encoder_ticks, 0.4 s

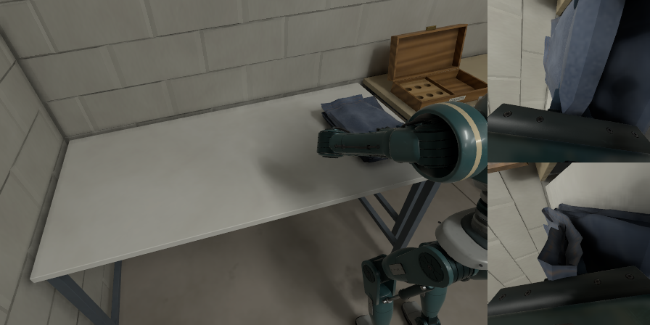R joints 46 38 -94 111 -28 -68 7, 488 -91 880, 93 15 -35, -34 -5 -94, 13. L joints 59 25 -109 107 -20 -80 18, 486 40 880, 93 -11 -35, -35 3 -94, 15. Torso joints 443. Base. Camera -361 750 1673, 73 -13 -67, -24 -97 -7
2569,2480,983,3316,1726,1277,2131,13,2719,2333,807,3265,1818,1132,2252,15,443,0,0,2048

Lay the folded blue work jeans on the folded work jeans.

2568,2484,982,3326,1725,1271,2129,7,2724,2333,792,3273,1814,1122,2267,8,442,0,0,2048
